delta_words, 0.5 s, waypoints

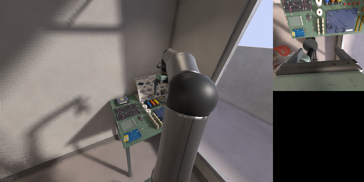R 179 324 521, 0 100 0, 91 0 41, 110. Base. Camera 719, 0 53 85, 100 0 0

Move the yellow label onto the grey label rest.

R left 14 down 26 away 3 close 34 B500500500
